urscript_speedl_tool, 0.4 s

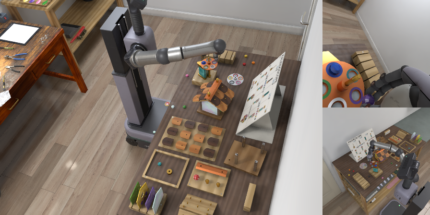R 141 1344 1437, 0 100 0, 4 0 100, 13, tips 13 24 105, 20 50 105, 5 51 105, -8 36 47. Base. Camera 1527, -10 77 63, 99 13 0

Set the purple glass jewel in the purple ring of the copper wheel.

speedl(in_tool([0.013, 0.015, 0.033, 0.00, -0.01, -0.25]), a=5)
rq_move(254)
set_thumb([0.000, 0.000, 0.000])
set_index([0.000, 0.000, 0.000])
set_middle([0.000, 0.000, 0.000])
set_ring([0.000, 0.000, 0.000])
set_base([0.000, 0.000, 0.000])
